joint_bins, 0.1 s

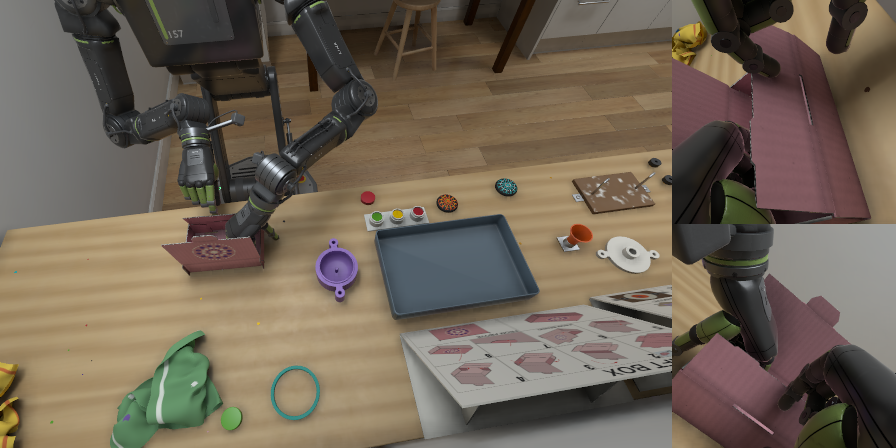R joints 16 10 -53 121 -28 -84 49, 437 -10 79, 41 1 -91, 91 4 41, 21, tips 15 22 125, 15 71 125, 6 43 74, -10 40 66, -21 39 59. L joints 47 27 -55 87 62 -64 -35, 518 63 18, 15 9 -99, -26 97 5, 64, tips 15 9 124, 15 -98 126, 6 -43 74, -10 -40 66, -22 -39 60. Torso joints 369. Base. Camera 920 207 749, -51 7 -86, 14 99 0

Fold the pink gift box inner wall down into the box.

128 129 128 125 126 133 130 58 128 128 128 128 128 128 128 128 128 128 128 128 128 128 128 128 128 128 128 128 128 128 132 128 128 128 128 128 128 128 128 128 128 128 128 128 128 128 128 128 128 128
